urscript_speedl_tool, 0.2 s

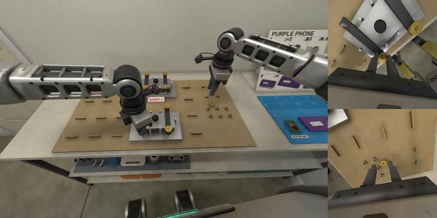R 212 367 422, 0 100 0, 8 0 100, 33. L -83 386 231, 0 100 0, 54 0 -84, 24. Base. Head -10 50. Camera 475, 0 77 64, 100 0 0

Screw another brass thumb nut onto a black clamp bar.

speedl(in_tool([0.000, 0.000, 0.000, 0.00, 0.00, 0.00]), a=5) # right
rq_move(178) # right
speedl(in_tool([0.000, 0.000, 0.000, 0.00, 0.00, 0.00]), a=5) # left
rq_move(166) # left
set_base([0.000, 0.000, 0.00])
set_head([0.00, 0.00])
